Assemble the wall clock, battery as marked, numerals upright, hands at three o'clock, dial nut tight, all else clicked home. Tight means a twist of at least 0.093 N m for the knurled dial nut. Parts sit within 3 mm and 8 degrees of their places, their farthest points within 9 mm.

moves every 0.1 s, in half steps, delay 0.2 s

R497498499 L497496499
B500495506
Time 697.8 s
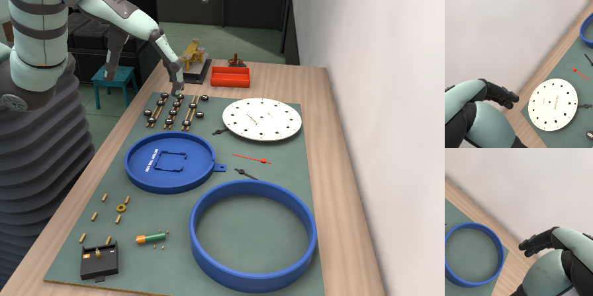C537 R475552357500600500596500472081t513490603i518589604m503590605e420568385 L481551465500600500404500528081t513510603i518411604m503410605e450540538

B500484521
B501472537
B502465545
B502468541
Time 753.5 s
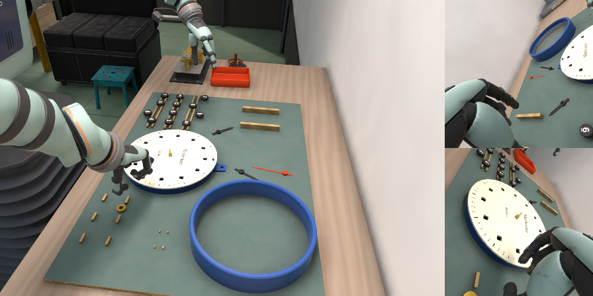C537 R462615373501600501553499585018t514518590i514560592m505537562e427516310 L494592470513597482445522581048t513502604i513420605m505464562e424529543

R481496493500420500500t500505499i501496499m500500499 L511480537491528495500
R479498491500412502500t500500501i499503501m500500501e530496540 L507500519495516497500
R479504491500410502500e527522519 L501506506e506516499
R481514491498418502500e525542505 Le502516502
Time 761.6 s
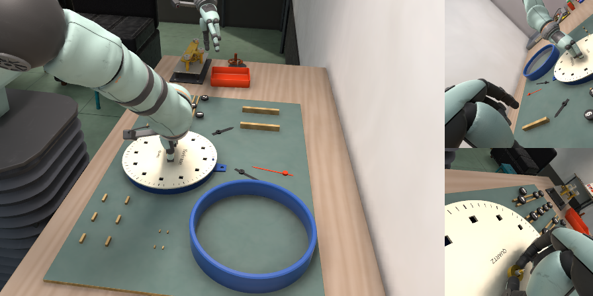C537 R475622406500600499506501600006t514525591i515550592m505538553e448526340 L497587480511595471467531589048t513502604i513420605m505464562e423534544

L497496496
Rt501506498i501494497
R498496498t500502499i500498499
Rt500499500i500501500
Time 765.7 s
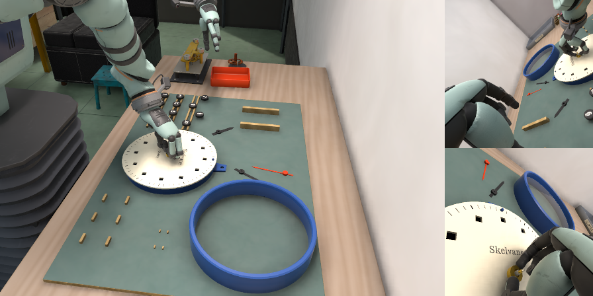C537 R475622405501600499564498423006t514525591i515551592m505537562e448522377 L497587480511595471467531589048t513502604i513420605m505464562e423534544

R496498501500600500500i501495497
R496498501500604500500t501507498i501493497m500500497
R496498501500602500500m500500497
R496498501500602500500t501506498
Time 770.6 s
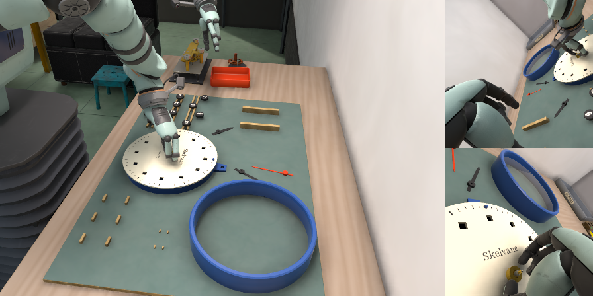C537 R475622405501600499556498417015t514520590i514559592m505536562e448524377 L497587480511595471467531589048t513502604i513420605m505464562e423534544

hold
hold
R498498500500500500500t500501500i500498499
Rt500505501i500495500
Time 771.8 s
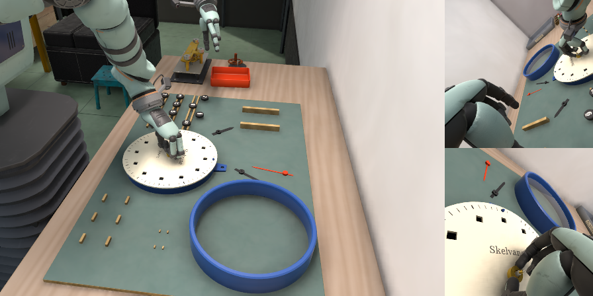C537 R475622405501600499562498422008t514523590i515550592m505536562e448523377 L497587480511595471467531589048t513502604i513420605m505464562e423534544

R496498501500600500500
R496498501500602500500t501507498i501493497m500500497
R496498501500602500500m500500497
R496498501500602500500t500506498
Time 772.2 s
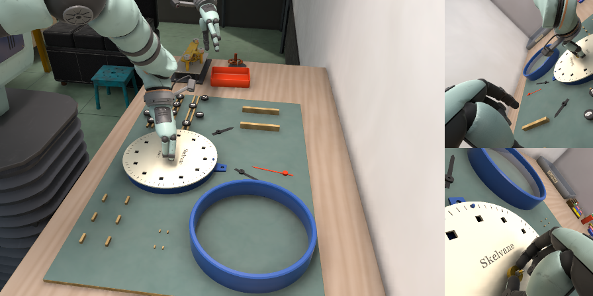C537 R475622405500600498498498400006t515525590i515551591m505536559e449531380 L497587480511595471467531589048t513502604i513420605m505464562e423534544

R498498500500604500500m500500497
R498498502500604500500
R498498500500602500500
R500500500500602498500m500500498e509542446
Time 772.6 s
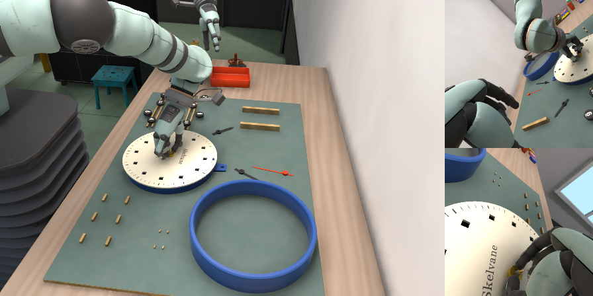C537 R475622406499600499427498432005t515526590i515551592m505536556e451541377 L497587480511595471467531589048t513502604i513420605m505464562e423534544

R500500498500602498500
R500500498502602500500
R500500498502602500500m500501499
R500500498500602500500
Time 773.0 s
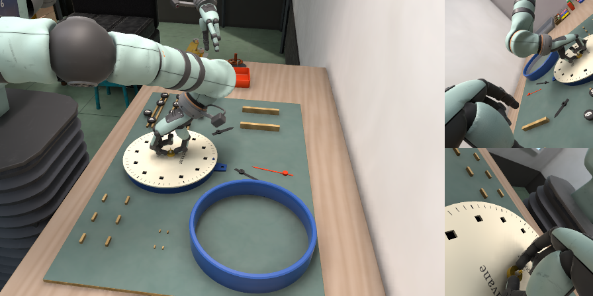C537 R475622406498600500400498503006t515526590i515551592m505536554e453548363 L497587480511595471467531589048t513502604i513420605m505464562e423534544

R502500498500602500500
R501500496502604498500
R501500496502604498500
R501500496502602498500
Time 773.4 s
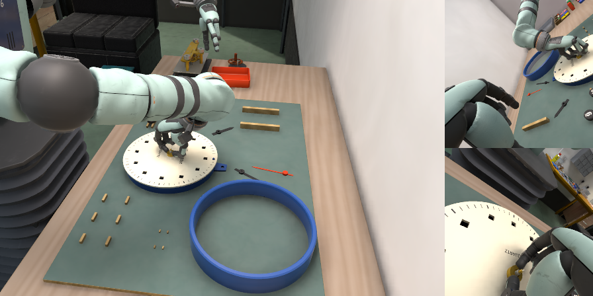C537 R475622406499600501432499573006t515526590i515551592m505537553e450552340 L497587480511595471467531589048t513502604i513420605m505464562e423534544

R501500496500602498500
R501500496502596500500e484454460
R499498496504560499500
hold
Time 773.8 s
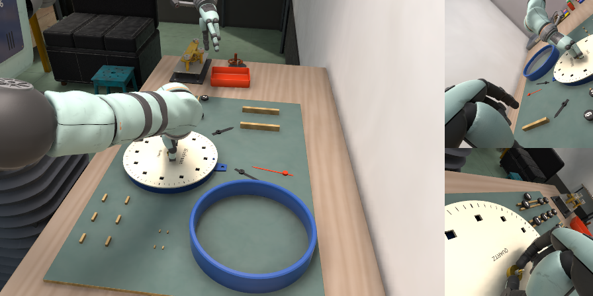C537 R476622406500600501501499600006t515526590i515551592m505537553e445547326 L497587480511595471467531589048t513502604i513420605m505464562e423534544

R498498498500502498500
hold
hold
Rt499504499i501494497m500500499
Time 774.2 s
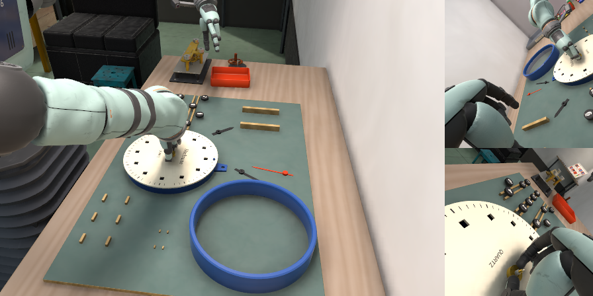C537 R476622406500600501511499599006t515526590i515551592m505537553e445544325 L497587480511595471467531589048t513502604i513420605m505464562e423534544

R498496498t500502500i501497499m500500499
Rt500499500i500501500m500500501
R498496498500492500500m500500501
R498496498500458500500t500498500i500502500e501546504
R496498501500422500500t500497500i500503500
R494498501502402500500t499494500i499506499m500500501
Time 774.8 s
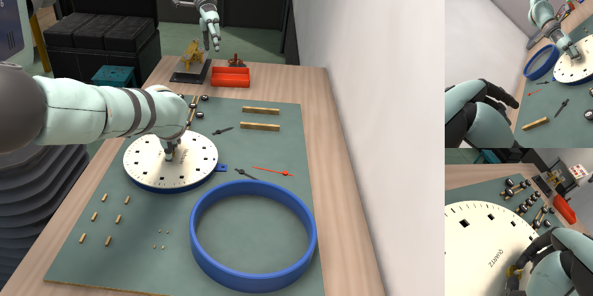C537 R476622406500600501504499600007t515525590i515552592m505537554e445548326 L497587480511595471467531589048t513502604i513420605m505464562e423534544

R494498501502396500500t499496500i499507499m500499504
R494496501500396500500i499505499m500500505
R496496501498396498500i500502500m500500505
R496496499498396498500m500500505
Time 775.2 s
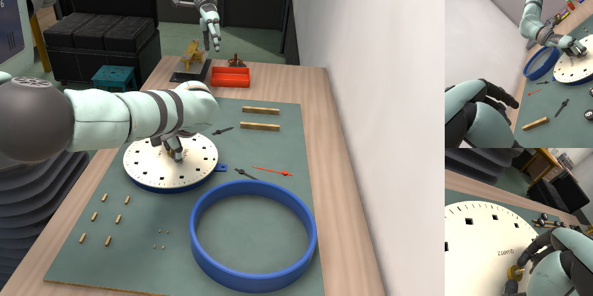C537 R476622406499600502436498577015t514520590i514558591m505537556e450552340 L498587480511595471467531589048t513502604i513420605m505464562e423534544

R495496497498396498500
R495498497498396498500
R495498497498396498500m500500501
R497496496498396498500
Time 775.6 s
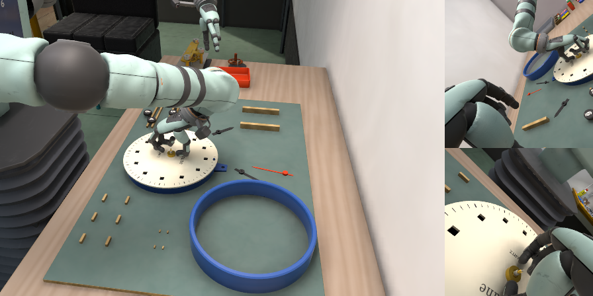C537 R475622406498600501400498509015t514520590i514559591m505537561e453548363 L497587480511595471467531589048t513502604i513420605m505464562e423534544

R497496494498396498500
R497496494497394496500
R499496492497394496500
R499496492500396498500
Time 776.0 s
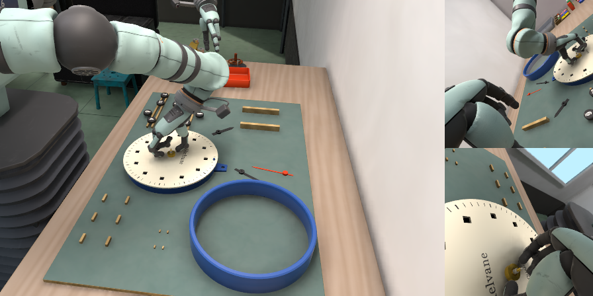C537 R475622406498600499423498436015t514520590i514559591m505537562e451542376 L497587481511595471467531589048t513502604i513420605m505464562e423534544

R497498494500396500500
R499498496500396500500
R499496496500398498500
R500496498500400498500
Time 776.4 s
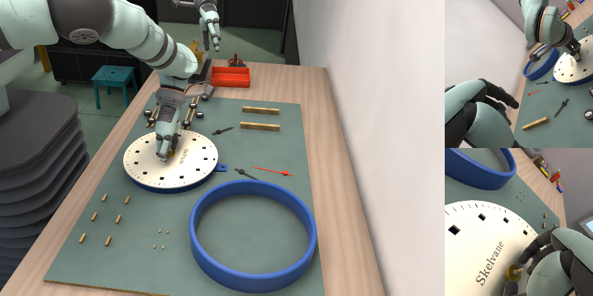C537 R475622405500600499493499400015t514520590i514559591m505537562e449531379 L497587480511595471467531589048t513502604i513420605m505464562e423534544

R500496498500404500500
R498496498500438500500
R496498499500478500500
hold
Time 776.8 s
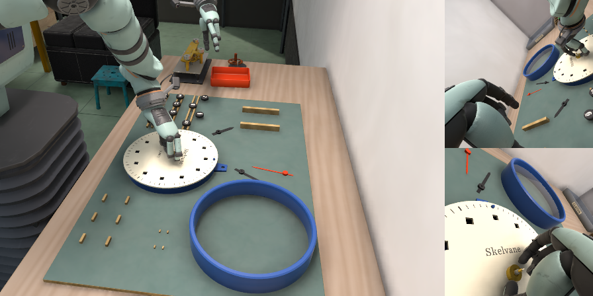C537 R475622405501600499561498421015t514520590i514559591m505537562e448523376 L497587480511595471467531589048t513502604i513420605m505464562e423534544

hold
R502498498t500502500i500498500
R502498498t500505500i500495500
R500498498
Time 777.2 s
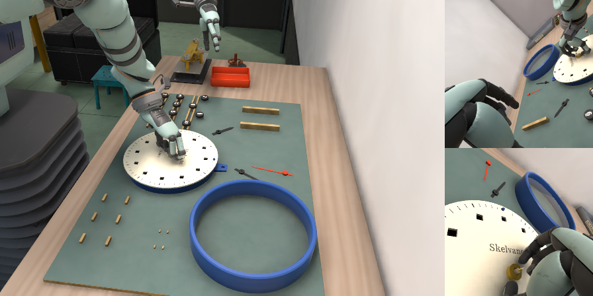C537 R475622405501600499565498424015t514520590i514559591m505537562e448523376 L497587480511595471467531589048t513502604i513420605m505464562e423534544

Rt501503500i501495500
Rt501502500i501495500
Ri501495500
Rt500497500i500495500
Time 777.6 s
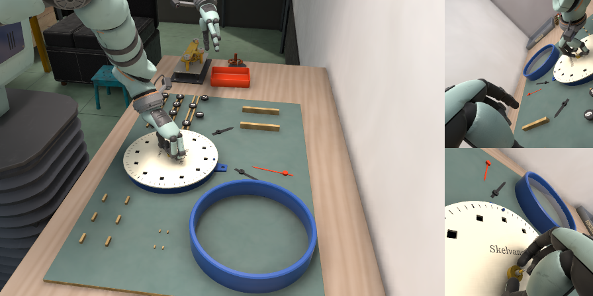C537 R476622405501600499564498423009t514524590i515554592m505537562e448523376 L497587480511595471467531589048t513502604i513420605m505464562e423534544

R498498498500508498500t500498500i500499500
R498498498500544498500t500502499i500498498
R498498500500584500500t500506498i501496497m500500497
R496498501500600500500t501507498i501495497
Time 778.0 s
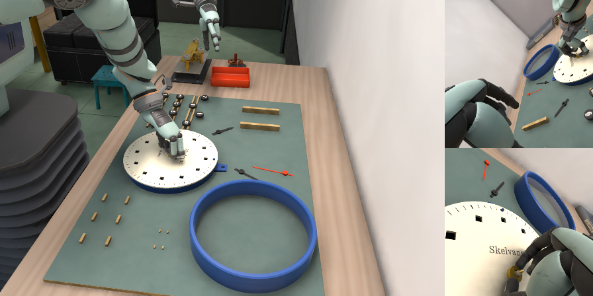C537 R476622405502600498558498419008t514523590i515550592m505537562e448525378 L497587480511595471467531589048t513502604i513420605m505464562e423534544

R496498501502602500500
R498498500502602500500t501506498i501493497m500500497e506552499
R496498501500602500500
R498498500500604500500i501492497m500500497
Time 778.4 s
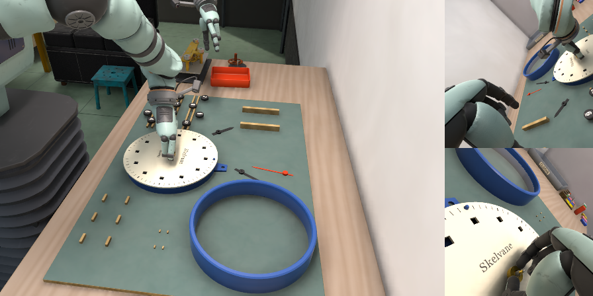C537 R475622406500600498487498401006t514525590i515551591m505537559e450535380 L497587480511595471467531589048t513502604i513420605m505464562e423534544

R498498500500604500500
R498500500502602500500m500500497
R500500500502602500500
R500500498500602500500
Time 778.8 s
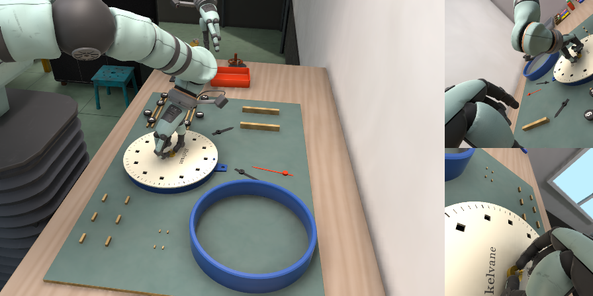C537 R475622406499600499421498439006t515526590i515551592m505537556e451544375 L497587480511595471467531589048t513502604i513420605m505464562e423534544

R500500498500602500500m500501498
R502500498500604500500
R502500498500604498500
R501500496500604498500
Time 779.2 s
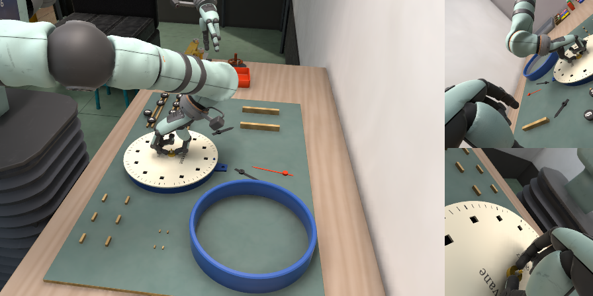C537 R475622407498600500401498513006t515525590i515551592m505537553e452549358 L497587480511595471467531589048t513502604i513420605m505464562e423534544

R501500496502604500500
R501500496502604500500
R501500496502602498500
R501500494502600498500
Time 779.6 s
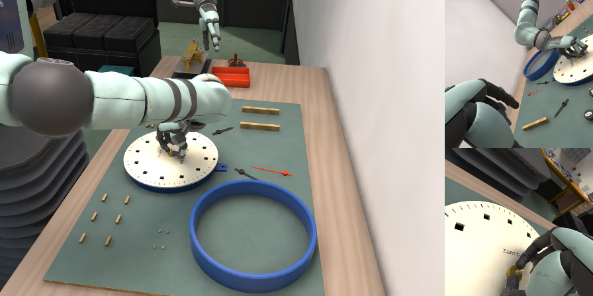C537 R476622407499600501440499580006t516525590i515551592m505538553e448552335 L497587480511595471467531589048t513502604i513420605m505464562e423534544

R501500494502594498500e482474454
R499498496502562500500
R499498496504522499500
hold
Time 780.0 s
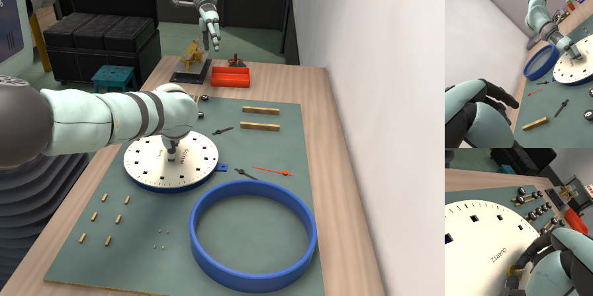C537 R476622406500600501506499600006t516526590i515551592m505538553e444547325 L497587481511595471467531589048t513502604i513420605m505464562e423534544

Rt498505498
Rt498504498i501493496
R498498498t499502500i500497499
Rt500499500i500501500
R498496498
Rt500498500i500502500
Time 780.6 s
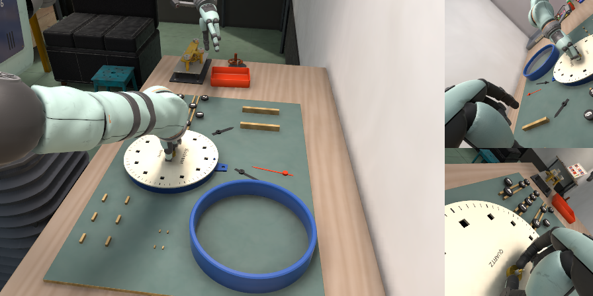C537 R476622406500600502511498599006t516525590i515551592m505538553e444547324 L497587480511595471467531589048t513502604i513420605m505464562e423534544

R498496498498468498500t500497500i500502500
R498498498498430500500t499495501i499505500
R496498501500408502500t499496500i499508499m500499504
R494496503502398500500i499507499m500498506
